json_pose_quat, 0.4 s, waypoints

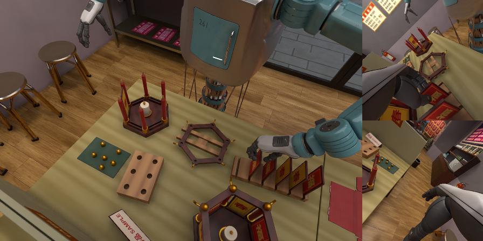R 400 -380 1035, 0 0 -100, 100 0 0, 96, tips 15 -12 123, 24 105 124, 6 106 125. L 370 391 932, -1 0 -100, -37 93 1, 18, tips 15 -30 125, 24 -63 125, 7 -63 126. Base. Camera 762 377 1500, -47 -38 -80, -66 75 3
{"right": {"position": [0.400, -0.380, 1.035], "rotation": [0.000, -0.707, -0.707, 0.000], "gripper": 0.096, "thumb": [0.015, -0.012, 0.123], "index": [0.024, 0.105, 0.124], "middle": [0.006, 0.106, 0.125]}, "left": {"position": [0.370, 0.391, 0.932], "rotation": [0.002, 0.187, -0.982, -0.003], "gripper": 0.018, "thumb": [0.015, -0.030, 0.125], "index": [0.024, -0.063, 0.125], "middle": [0.007, -0.063, 0.126]}, "base": [0.000, 0.000, 0.000]}

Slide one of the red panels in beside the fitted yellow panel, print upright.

{"left": {"position": [0.370, 0.391, 0.925], "gripper": 0.016, "thumb": [0.015, -0.033, 0.125], "index": [0.024, -0.061, 0.125], "middle": [0.007, -0.060, 0.125]}}
